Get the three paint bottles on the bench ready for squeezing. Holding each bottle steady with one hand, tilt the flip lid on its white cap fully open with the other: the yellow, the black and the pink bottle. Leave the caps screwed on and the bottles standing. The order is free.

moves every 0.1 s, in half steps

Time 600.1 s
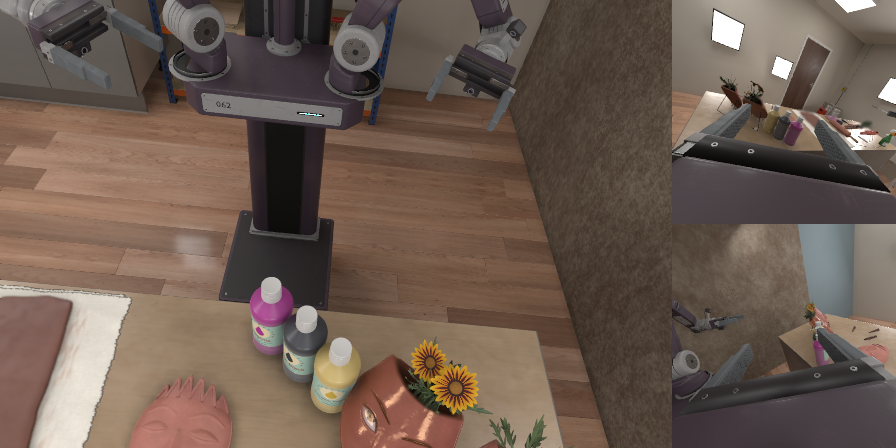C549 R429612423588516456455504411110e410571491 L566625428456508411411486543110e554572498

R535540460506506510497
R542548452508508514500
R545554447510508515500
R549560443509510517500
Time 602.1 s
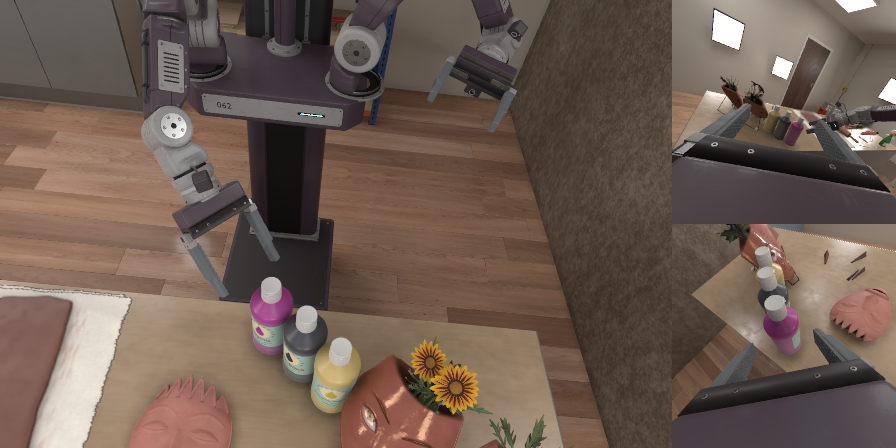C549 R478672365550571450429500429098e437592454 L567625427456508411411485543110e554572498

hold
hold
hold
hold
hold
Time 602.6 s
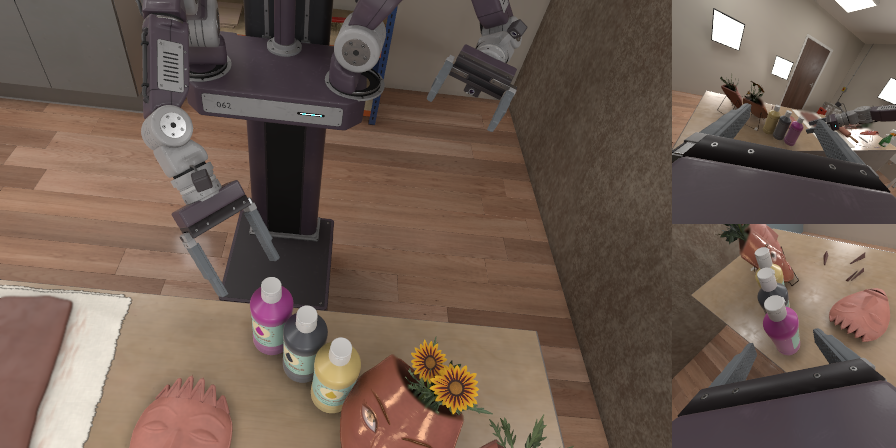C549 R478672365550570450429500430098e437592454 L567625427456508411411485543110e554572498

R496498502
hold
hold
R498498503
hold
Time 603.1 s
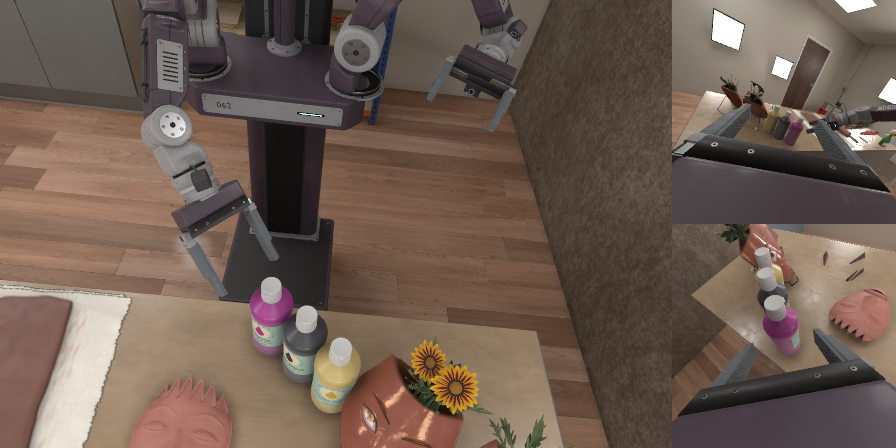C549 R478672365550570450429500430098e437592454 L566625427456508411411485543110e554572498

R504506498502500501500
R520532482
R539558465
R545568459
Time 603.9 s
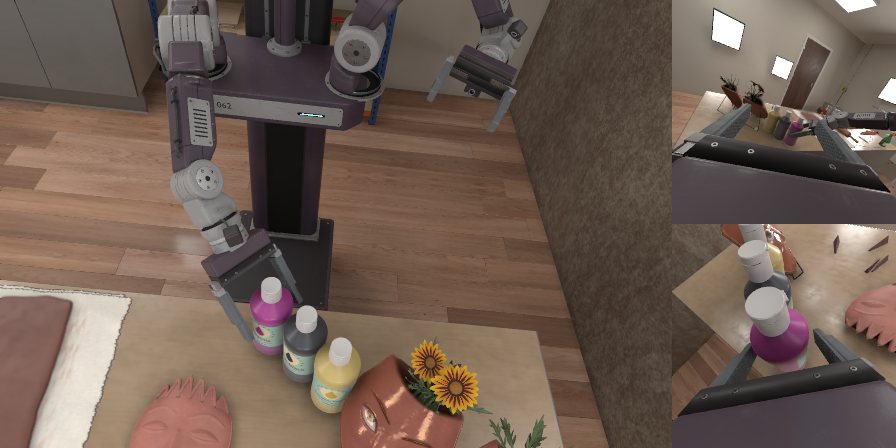C549 R489690354550572451429500429098e444612444 L566625427456508411411485543110e554572498

hold
hold
R499498502500500500460
R499498502500500500460
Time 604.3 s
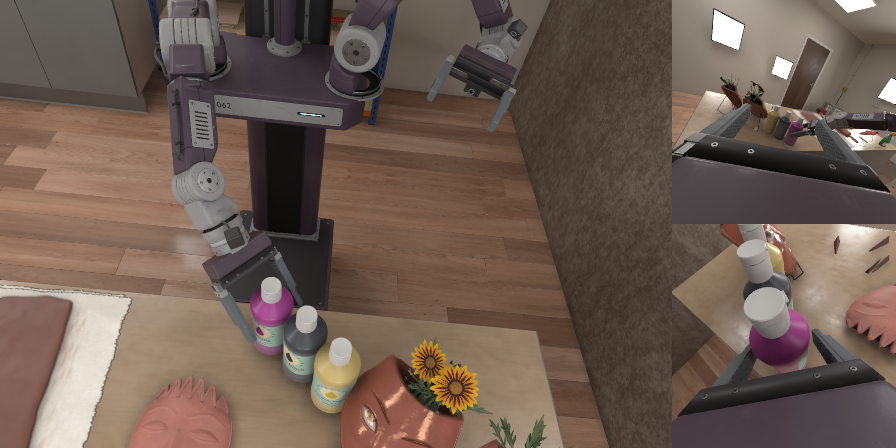C549 R490690353550571451429500429078e444613444 L566625428456508411411485543110e554572498

R498498503500500500460
R498500503500500500460
R498500503498500499490
R498500503498500499490
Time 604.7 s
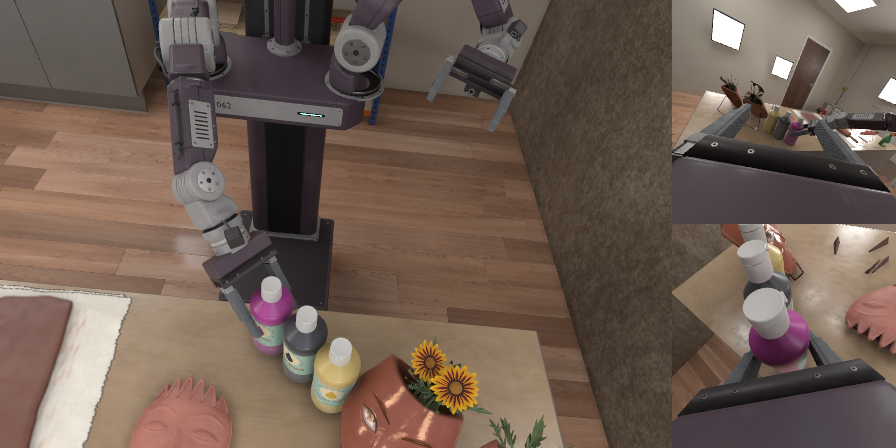C549 R490690354550571450429500429071e444613444 L566625428456508411411485543110e554572498

R499500502500500500490
R499500502
hold
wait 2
R495494501
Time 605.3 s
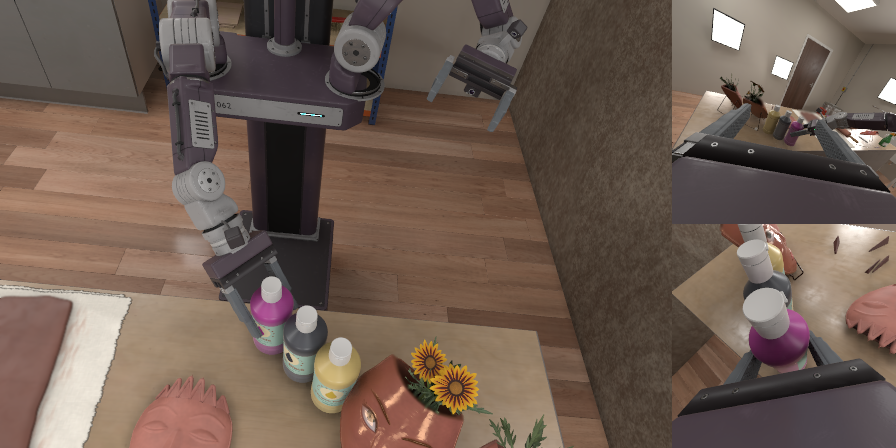C549 R490690354550571450429500429071e444613444 L566625427456508411411485543110e554572498

R489490503
R476488502
R463486499
R451488501
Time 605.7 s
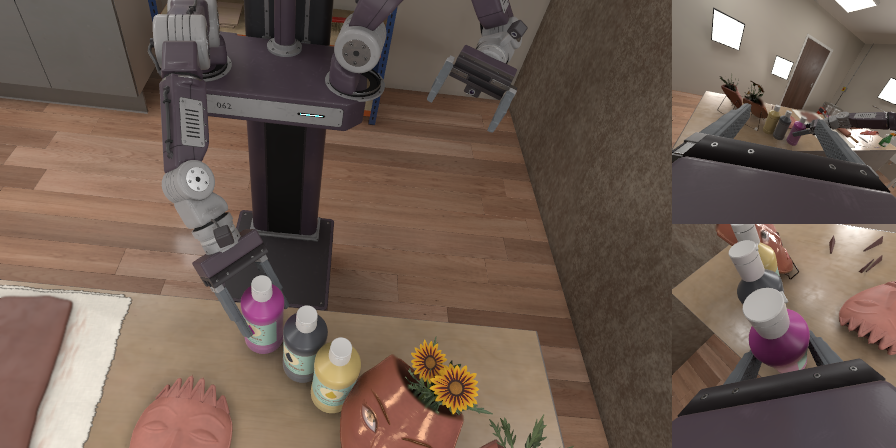C549 R485689353550571451429500429071e442612444 L566625427456508411411485543110e554572498

R442490501 L497498505
R433490503
R429490503
R423492501
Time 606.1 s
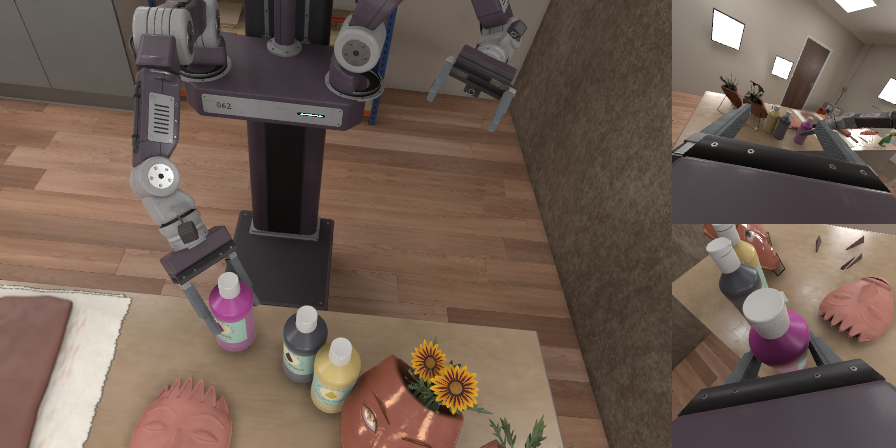C549 R471688353550571450429500429071e435609444 L566625427456508411411485543110e554572498

R418496501
R414496501
R414496501
R423496501
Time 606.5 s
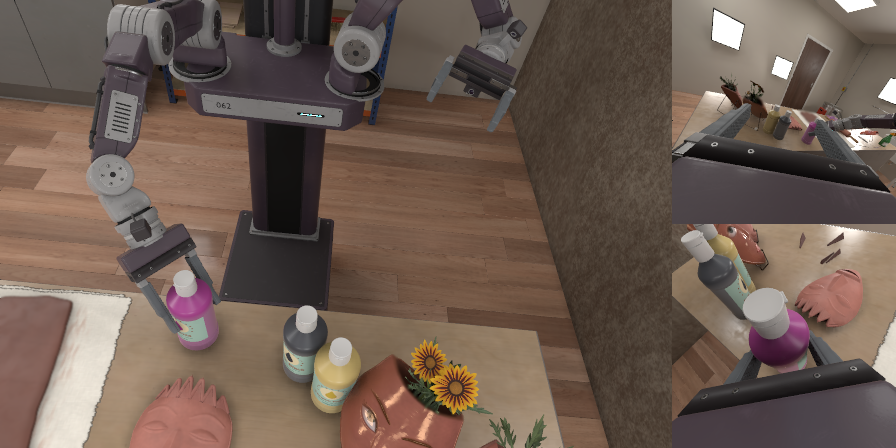C549 R453688353550571451429500429071e426610444 L566625427456508411411485543110e554572498

R434496501
R458500501
R480510502500500500527
hold
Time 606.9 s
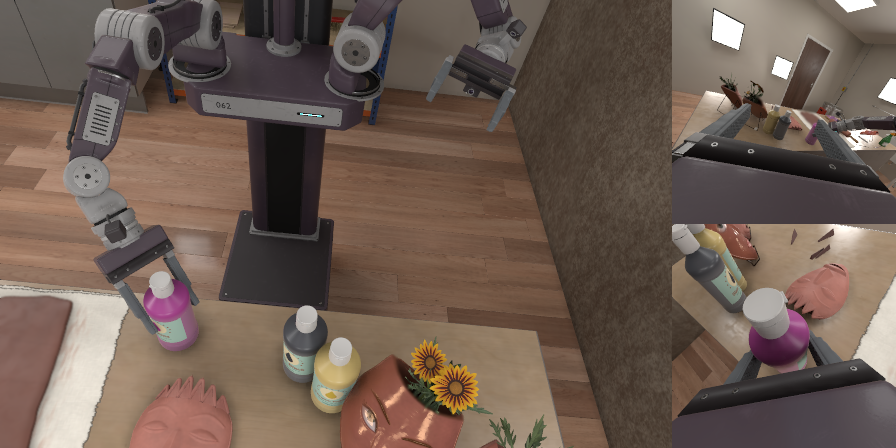C549 R446690353550571451429500429076e421612443 L566625428456508411411486543110e554572498

R498500503
hold
hold
hold
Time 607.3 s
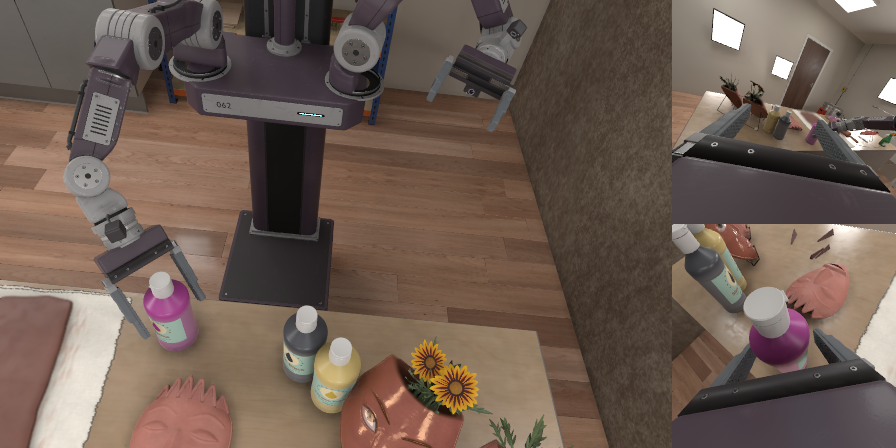C549 R446690353550571451429500429098e421612443 L566625427456508411411485543110e554572498

hold
hold
hold
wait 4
R495480509 L485504489502502497500
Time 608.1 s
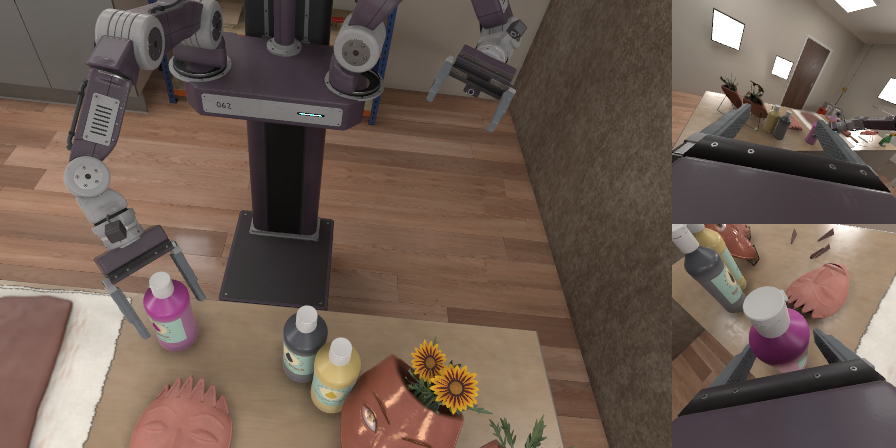C549 R446690353550571451429500429098e421612443 L566625427456509411411486543110e554572498

R487460514 L474510473506504494493
R480444518 L461514459509506492500
R478436522 L454516452510508490489
R476426525 L447518444512508488500
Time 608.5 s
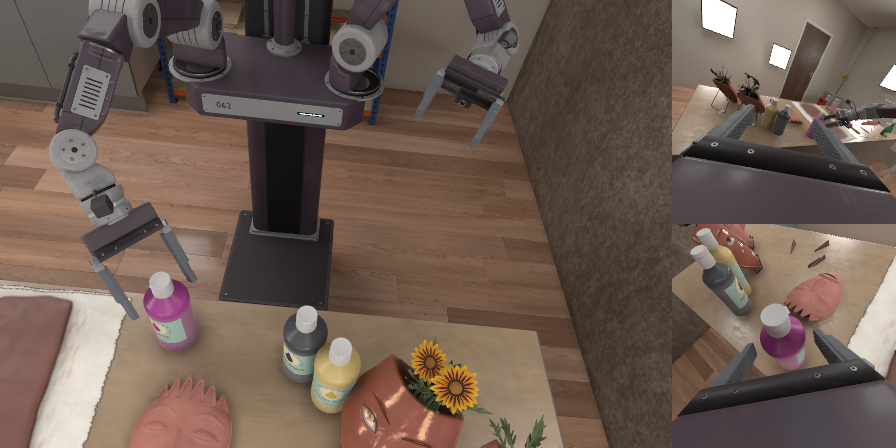C549 R442678357550571450429500430098e419604447 L558628418452517414412488547099e550571495

R478420526 L445522440514508485494
R496414528499500497500 L439524434515508483500
R523416525496498495500 L436526431516510484494
R560432516492498493500 L434528427516510484500
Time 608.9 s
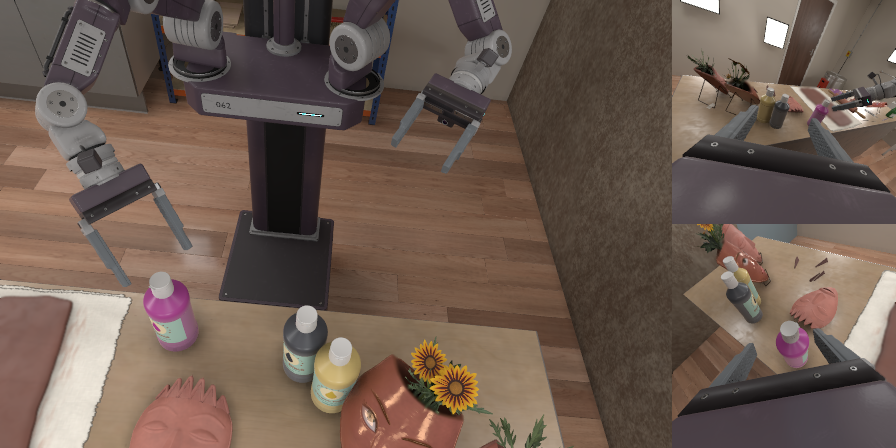C549 R444661362551569448429500429098e420593455 L545634403449532420415493552087e544570489

R588452505492500491500 L435528425516510484494
R601462501490500490500 L435528425516510484500
R603462502490498490500 L437526426516510484495
R600462503490498490500 L437526426515508483500
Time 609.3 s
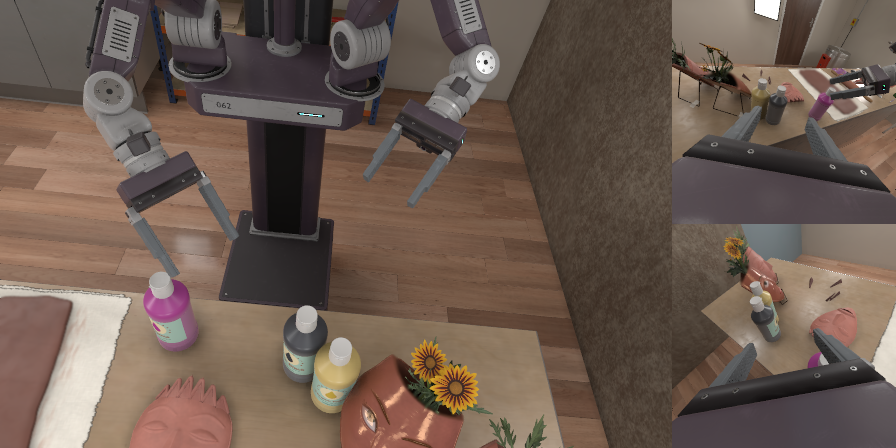C549 R465653361556562444429500429098e428587458 L531640387447547429419496558076e540571481

R598466502491500488500 L436526428515508483494
R599484497492500491500 L434526427515510483500
R593506492492500491500 L435526425515510483494
R572544484 L436526423515510483500
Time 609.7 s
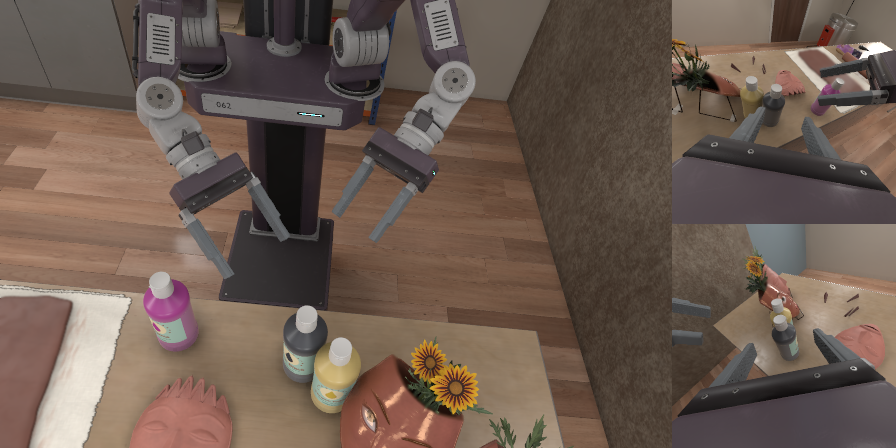C549 R485652360559555441429500430098e436588458 L518646372449561439423499564064e536576470

R547576479498500496500 L436526423515510483494
R530594476 L435526425515510483500
R523596476 L434524427514508485496
R519588479 L440522433513508486500
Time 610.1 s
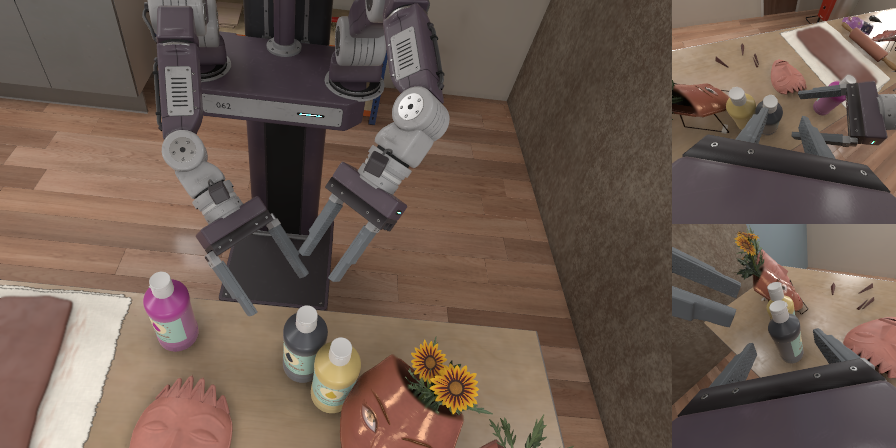C549 R492671354560554441429501429098e441599450 L504652356452573451428500569054e531587454

R516574484 L450518443512506488500
R509544492 L472510468507504492500
L490502490
hold
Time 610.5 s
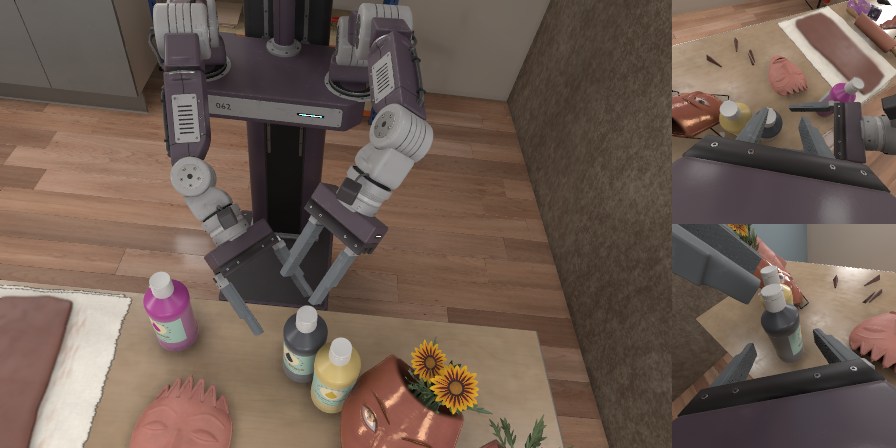C549 R494679352560554440429501430098e443607446 L499654349454577456430499571054e527599444

R499498506
hold
hold
hold
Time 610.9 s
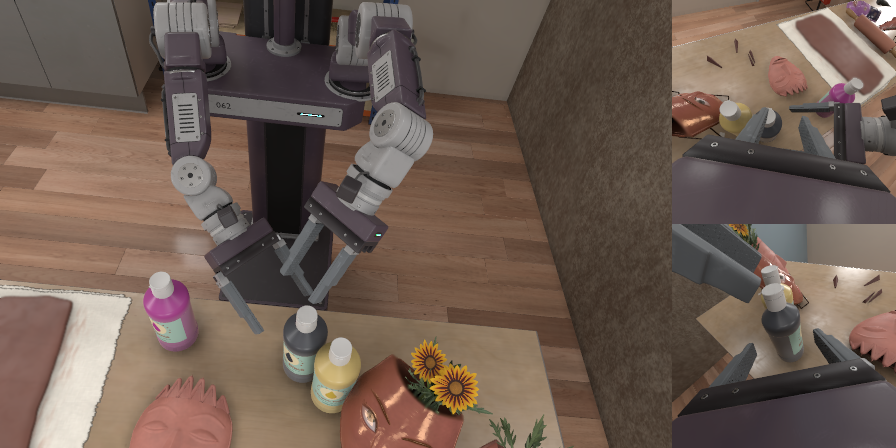C549 R494679352560554440429501430098e443607446 L499654350454577455430500571054e527599444

hold
R499498502 L499498506
hold
hold
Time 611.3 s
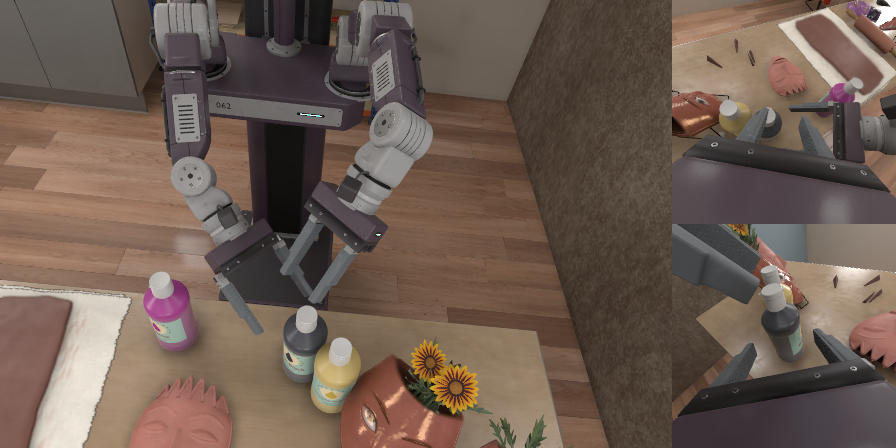C549 R494679352560554440429501430098e443608446 L499654350454577455430500571054e527599445

hold
R519516483498500499500
R538534462
R546540457497498501500 L499498502
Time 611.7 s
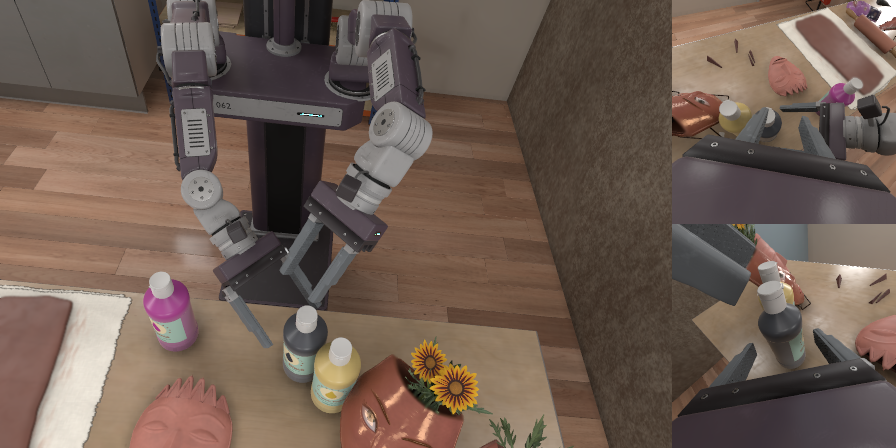C549 R499684347560553441429501429098e445615443 L499654350454577455430500571054e527599444

R539532460497500501500
R531524470
R521516480
R510506490
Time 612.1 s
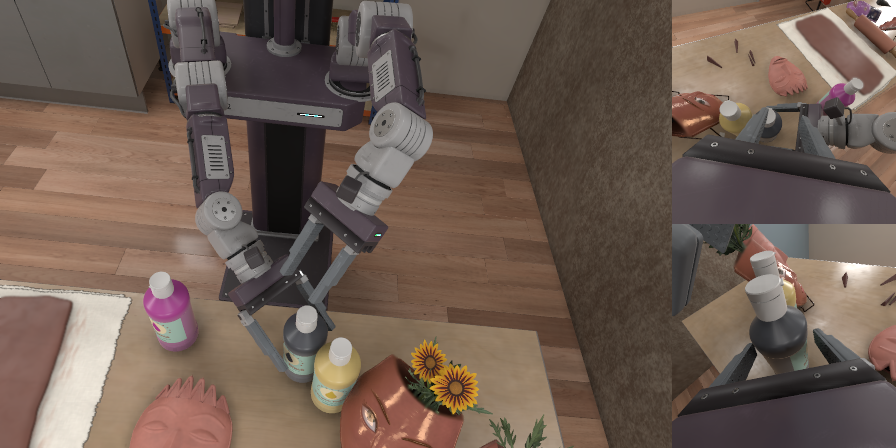C549 R505689341560553440430500429098e449631440 L499654350454577455430500571054e527599444

hold
hold
R498498503498500499460
R498498503498500499460
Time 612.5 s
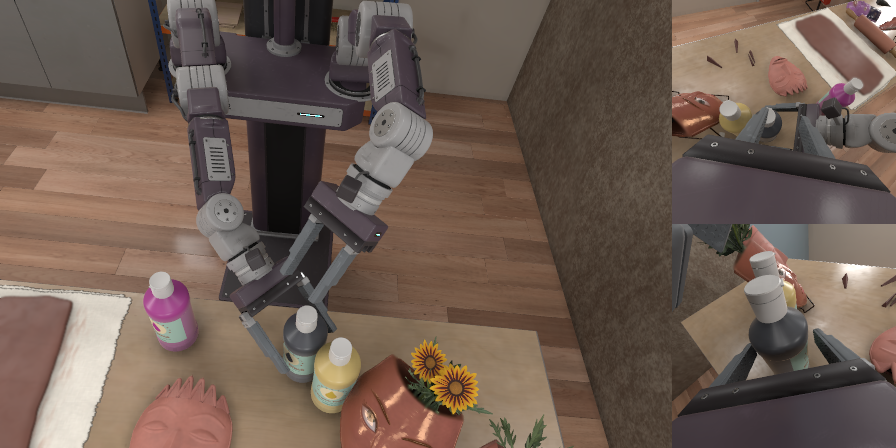C549 R505689340560553440430500429098e449633440 L499654350454577455430500571054e527599444

R498498503500500500460
R498498503500500500500
R498498503500500500460
R497498505500500500490
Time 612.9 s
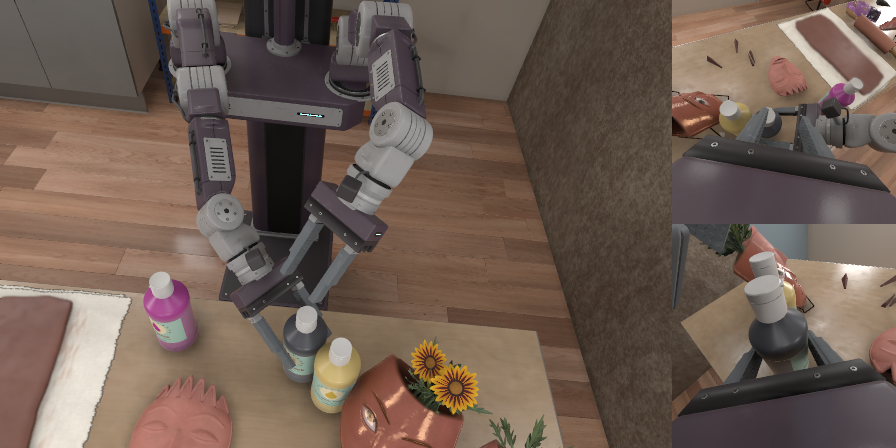C549 R505689340560553440429500429072e449633440 L499654350454577455430500571054e527599444

R497498505500500500490
R497498505500500500490
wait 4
R494494506
R490488510
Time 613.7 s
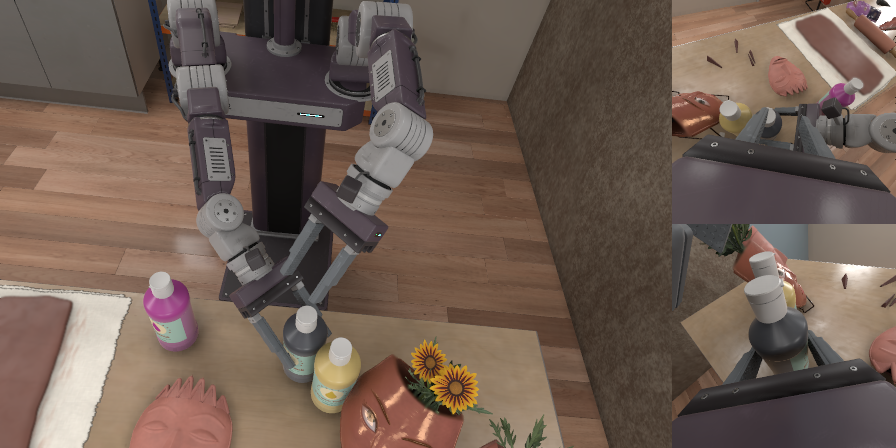C549 R505689340560553440429500429073e449633440 L499654350454577455430500571054e527599444

R474486517
R464486523
R467494520
R482502515
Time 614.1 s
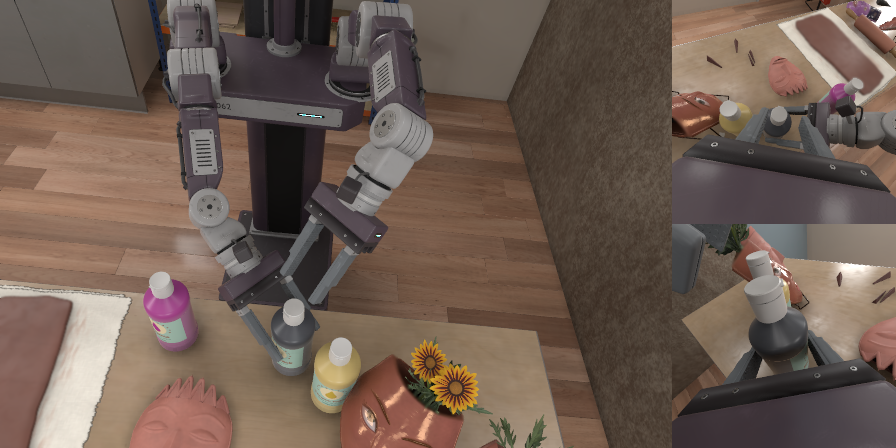C549 R499689343560553440429500429073e446624441 L499654350454577455430500571054e527598445

R492502509
hold
hold
hold
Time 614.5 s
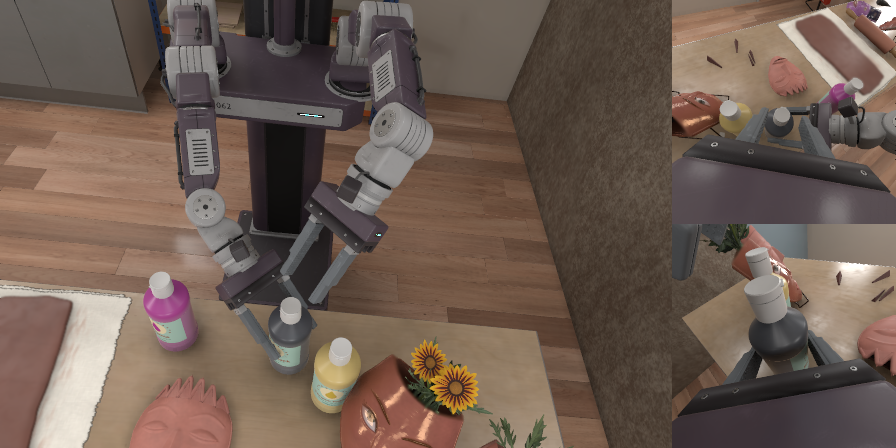C549 R499689344560553440429500429073e446624441 L499654350454577455430500571054e527599445

L491514495
L483528485498500499500
L481534482
L482528483
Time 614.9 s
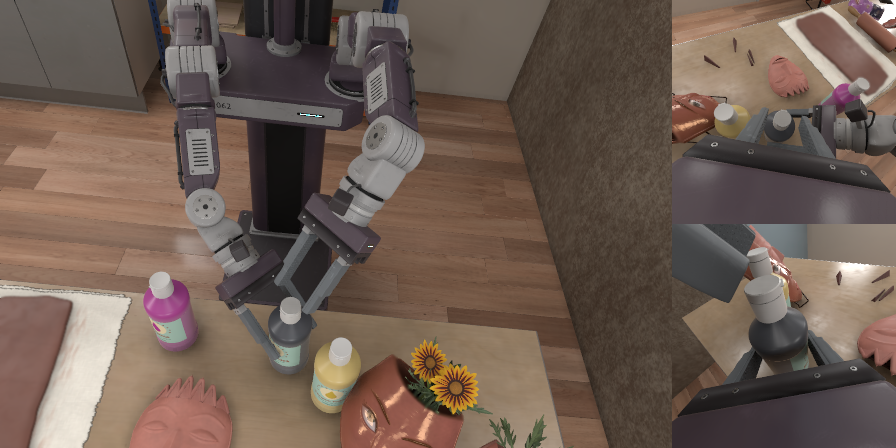C549 R499689344560553440429500429073e446624441 L497659347454577455430500571054e526603442

L486520487
L488514493
L492508498
hold
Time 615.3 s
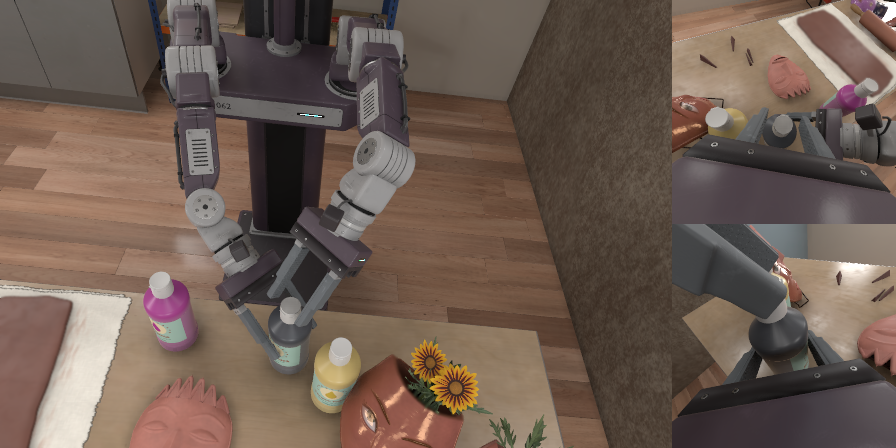C549 R499689344560553440429500429073e446624441 L494663344454577455430500571054e525608439

hold
L500498504500500500460
L500498504500500500460
L500498504500500500460
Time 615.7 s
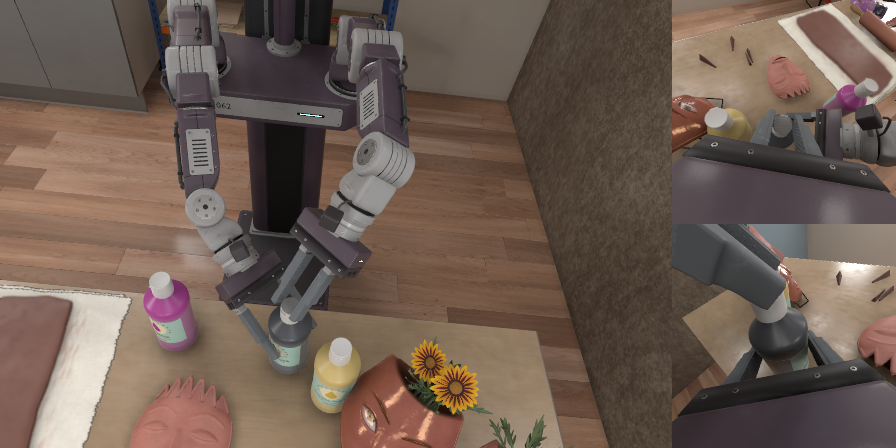C549 R499689344560553440429500429073e446624441 L494663344454577455430500571031e525608439

L501498503498500499469
L498498503497500501500
L498494503488502512500
L500490504478502522500
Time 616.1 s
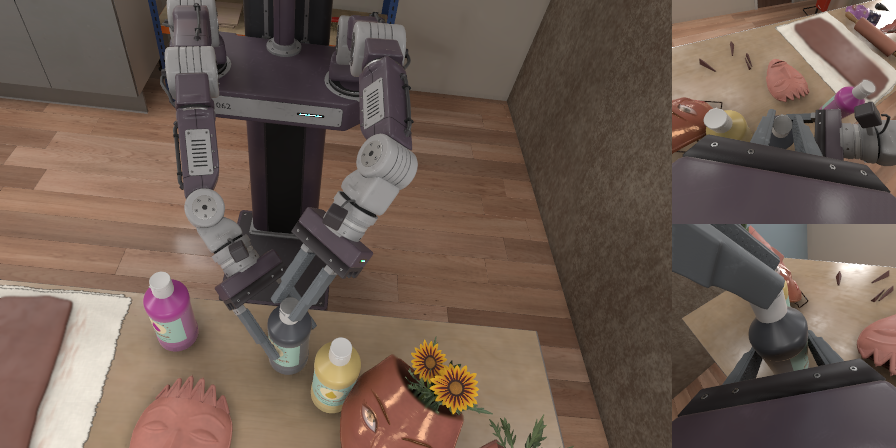C549 R498689344560553440429500429073e446624441 L494663344450571451431500572031e526606440

L502488508473500526500
L504486509476500525500
L506486510485500514500
L506486510495500504507
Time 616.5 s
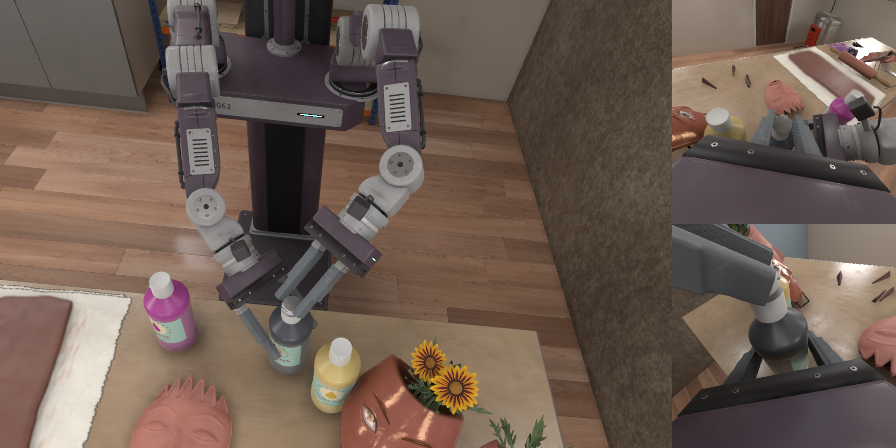C549 R499689344560553440430499429073e446624441 L495661345441556442430500571030e530599444

L507484511
L510482515
L511488518
L512494519
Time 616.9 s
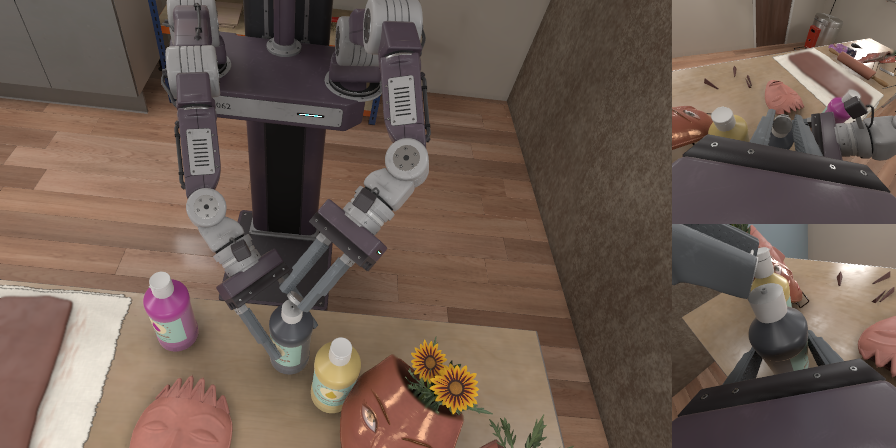C549 R499689344560553440430499429073e446624441 L497659347441556442430501572031e531597446

L512500519
L513506517
L512512516
L510516515
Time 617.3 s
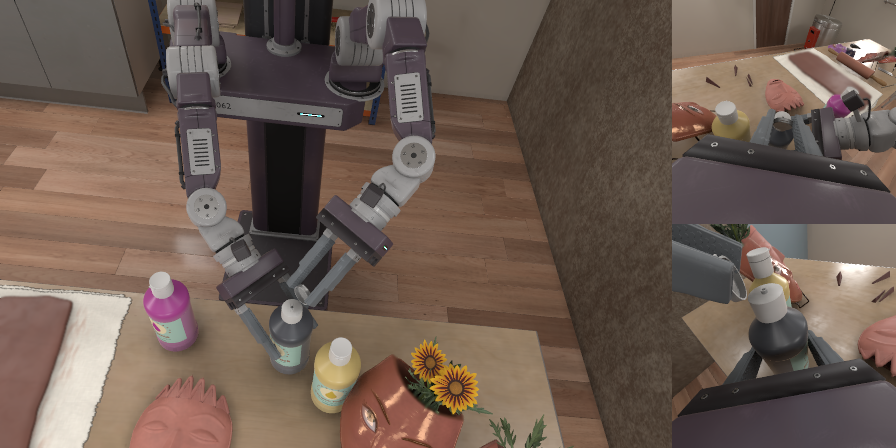C549 R499689344560553440429499429073e446624441 L500660349440555441430501572032e532595447

L507520511
L505520507
L501520505
L498518503501500498523
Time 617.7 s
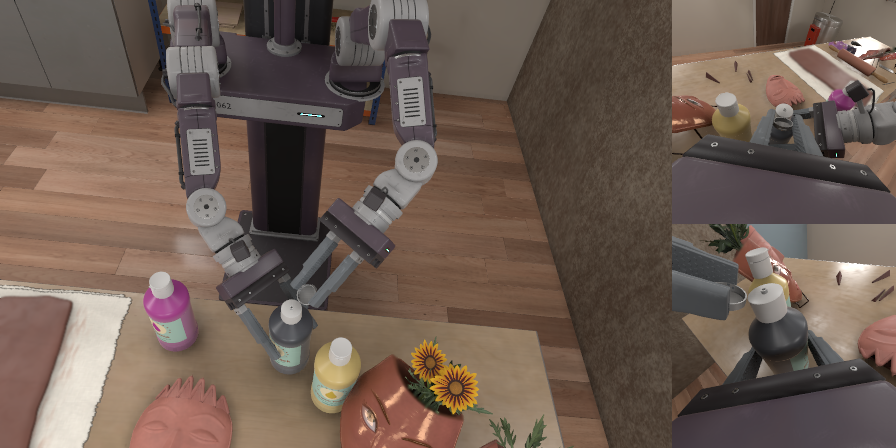C549 R499689344560553440429500429073e446624441 L501663351440555442430500572031e533596447

hold
hold
hold
L498498503
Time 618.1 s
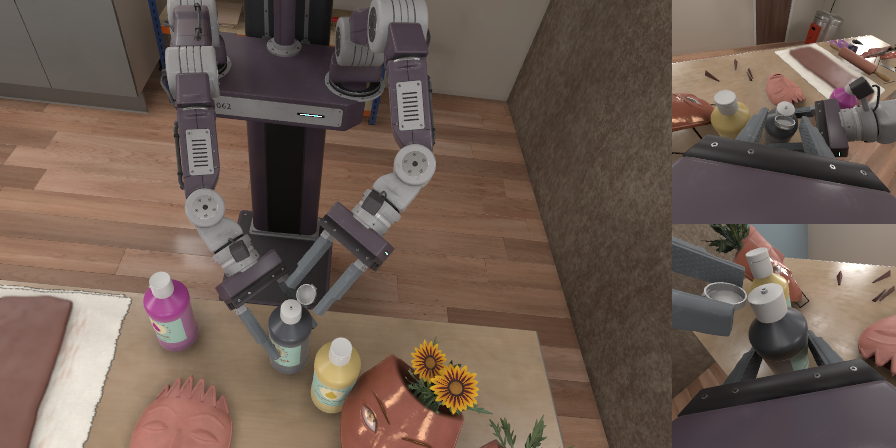C549 R499689344560553440430500429073e446624441 L501664350441556442430500572054e533596446

hold
hold
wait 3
L497496505
hold
